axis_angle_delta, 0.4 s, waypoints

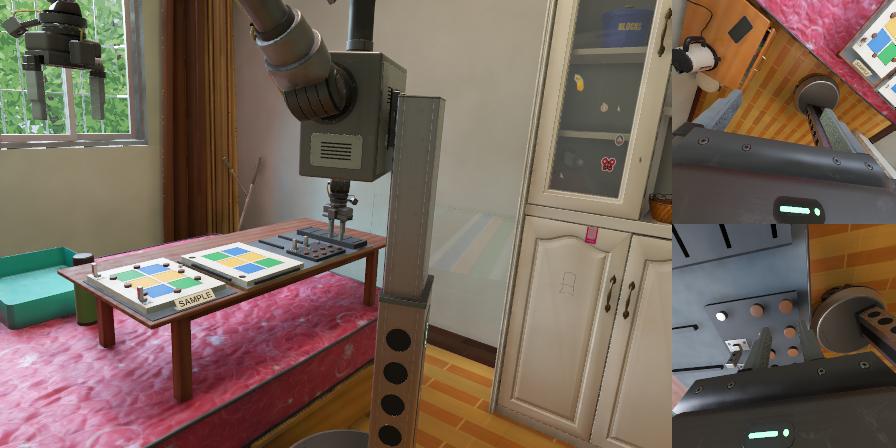R 234 -522 863, 3 -1 -100, -95 31 -3, 36. L 419 506 1312, 0 0 -100, 0 -100 0, 110. Base. Camera -243 1154 1337, 27 -93 -24, -96 -29 5

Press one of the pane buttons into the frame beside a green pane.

right position: -1.3 -1.5 -2.2; rotation: 0.18 0.35 -0.92 4.3
left position: 0.1 0.0 0.0
base: 0.0 0.0 0.0
